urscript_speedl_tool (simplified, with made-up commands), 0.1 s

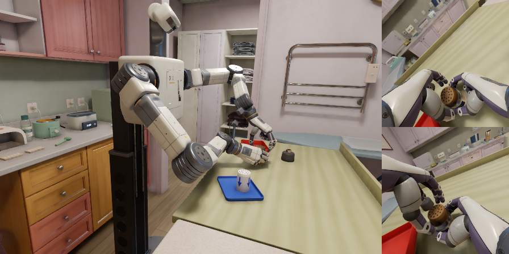R 335 367 980, 57 50 65, 76 -1 -65, 48, tips 16 15 124, 24 78 125, 7 78 125, -10 42 56, -22 42 51. L 338 320 983, 0 100 0, -86 0 51, 66, tips 15 -6 124, 24 -87 126, 7 -88 126, -10 -40 66, -21 -39 60. Base. Camera 1281, 1 23 97, 100 -3 0

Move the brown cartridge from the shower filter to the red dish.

right: speedl(in_tool([0.000, 0.000, 0.000, 0.00, 0.00, 0.00]), a=5)
right: rq_move(166)
right: set_thumb([0.000, 0.000, 0.000])
right: set_index([0.000, 0.000, 0.000])
right: set_middle([0.000, 0.000, 0.000])
right: set_ring([0.000, 0.000, 0.000])
right: set_little([0.000, 0.000, 0.000])
left: speedl(in_tool([0.000, 0.000, 0.000, 0.00, 0.00, 0.00]), a=5)
left: rq_move(79)
left: set_thumb([0.000, 0.000, 0.000])
left: set_index([0.000, 0.000, 0.000])
left: set_middle([0.000, 0.000, 0.000])
left: set_ring([0.000, 0.000, 0.000])
left: set_little([0.000, 0.000, 0.000])
set_base([0.000, 0.000, 0.00])
